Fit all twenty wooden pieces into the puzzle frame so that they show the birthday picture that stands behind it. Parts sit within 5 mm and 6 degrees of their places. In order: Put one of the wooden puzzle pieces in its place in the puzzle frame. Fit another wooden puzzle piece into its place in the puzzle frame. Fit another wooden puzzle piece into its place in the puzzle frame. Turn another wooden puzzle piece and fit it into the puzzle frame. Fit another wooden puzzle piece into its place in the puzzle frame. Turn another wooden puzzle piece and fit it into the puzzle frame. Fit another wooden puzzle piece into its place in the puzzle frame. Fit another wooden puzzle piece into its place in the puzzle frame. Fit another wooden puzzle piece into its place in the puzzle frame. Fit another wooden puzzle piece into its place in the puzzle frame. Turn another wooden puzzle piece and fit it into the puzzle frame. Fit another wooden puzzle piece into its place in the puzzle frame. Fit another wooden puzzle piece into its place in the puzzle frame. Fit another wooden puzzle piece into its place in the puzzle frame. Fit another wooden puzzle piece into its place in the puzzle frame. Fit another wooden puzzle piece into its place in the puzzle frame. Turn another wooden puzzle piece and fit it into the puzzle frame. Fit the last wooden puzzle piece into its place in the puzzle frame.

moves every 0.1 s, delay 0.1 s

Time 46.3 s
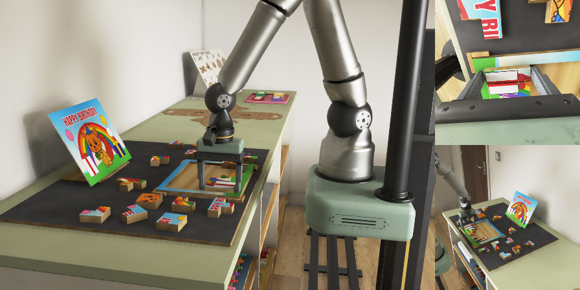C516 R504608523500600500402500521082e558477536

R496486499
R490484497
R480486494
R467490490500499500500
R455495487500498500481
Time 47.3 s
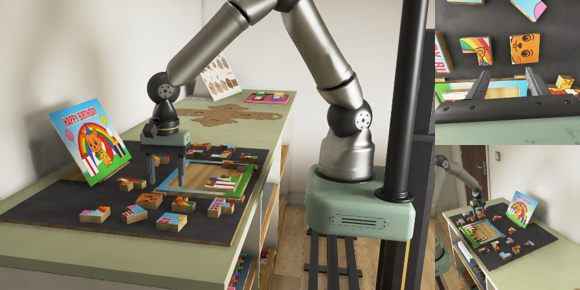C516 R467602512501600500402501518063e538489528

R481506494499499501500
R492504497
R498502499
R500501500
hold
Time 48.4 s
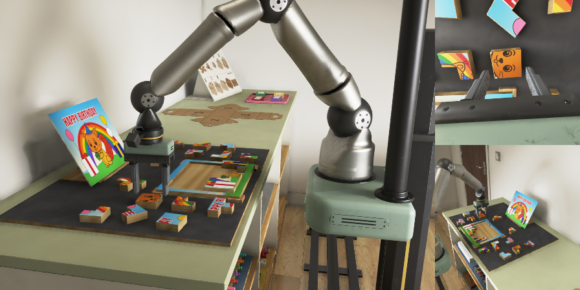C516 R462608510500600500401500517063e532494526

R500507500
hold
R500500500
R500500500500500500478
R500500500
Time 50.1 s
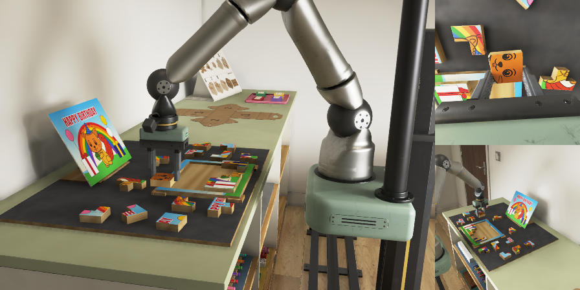C516 R474599523500600499402500518050e544484534

R540500543501502500500
R540501543
R538503541500501499500
R534505537500501499500
R526506528
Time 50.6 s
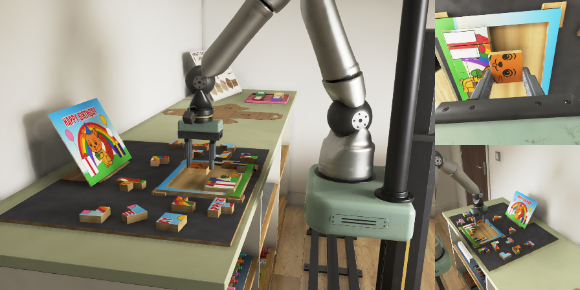C516 R495601546500600500402500520050e557476544

R518506519
R508505509
R503504503500501500500
hold
hold
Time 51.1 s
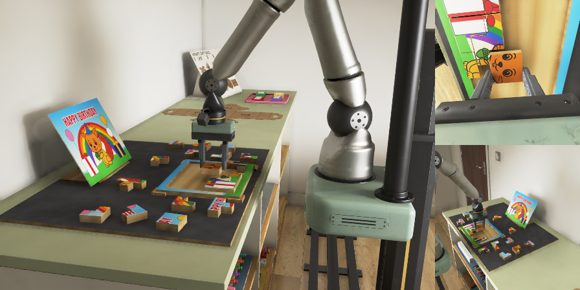C516 R500603551500600500402500521050e559476545

hold
R499501500
R499503500
R500504500
R500506500
R501508499
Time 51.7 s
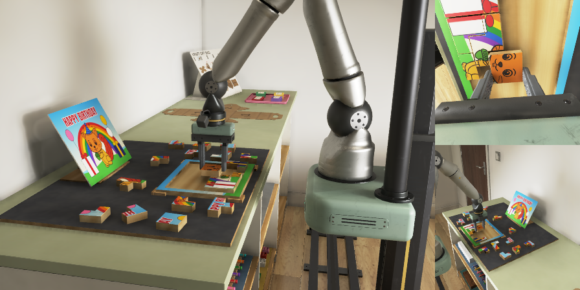C516 R500605551500600500402500521050e557476545

R501510499
R501509499
R500506500
hold
R500501500
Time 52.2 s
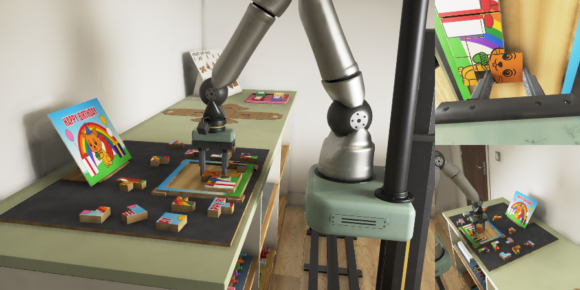C516 R500609551500600500402500521050e554478545

hold
hold
R500500500500500500510
R500500500500500500506
hold
hold
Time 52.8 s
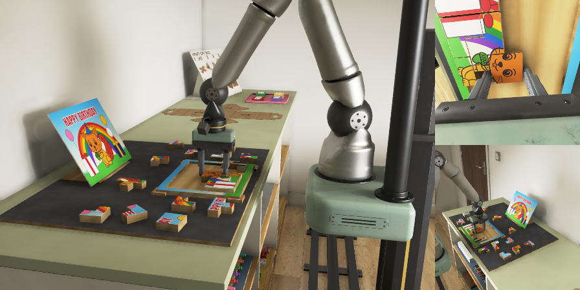C516 R500609551500600500402500521056e554478545

R500497500
R500491500
R501486502
R504483506500499500500
R509484514
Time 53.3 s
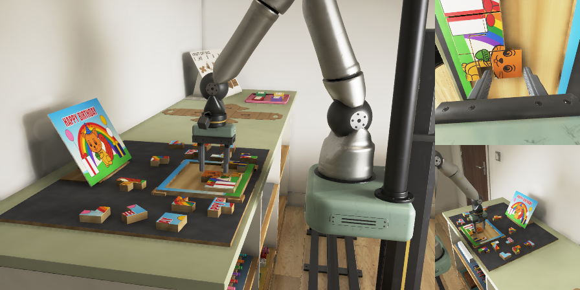C516 R501603552500600500402500521056e559476546

R516489524500499500500
R521494534500498500507
R527498541500497499500
R529500545500497499500
R530501547500497500500
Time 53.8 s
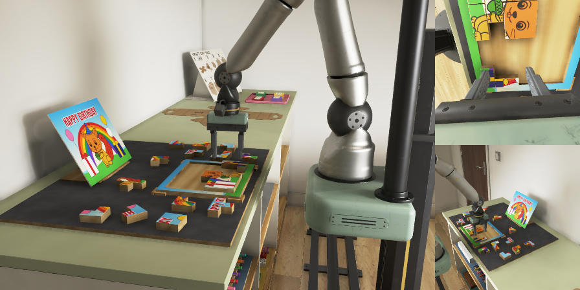C516 R513600571500600499401500517063e569473552

R529502545501497500500
R527504542501497500500
R522506535
R516507525500499499500
R509506515
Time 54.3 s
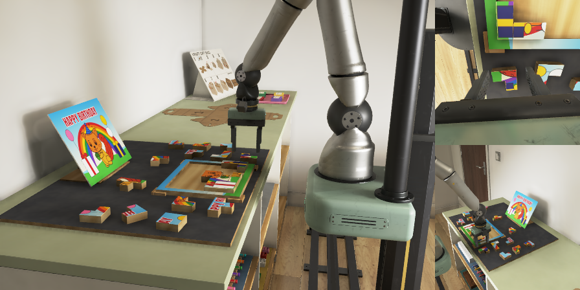C516 R526602591500600499401500513063e570473557

R504504507501499500500
R501503502
hold
hold
hold
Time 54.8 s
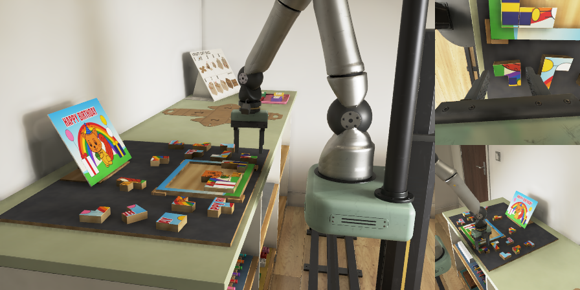C516 R527604593500600500401500512063e569473558

R500506500
R500512500
R500514500
R501511500
R500506499
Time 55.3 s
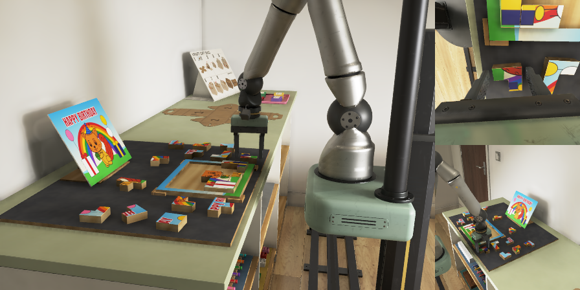C516 R527609593500600500401500512063e564475560

hold
R500500500
R500500500500500500478
R500500500
hold
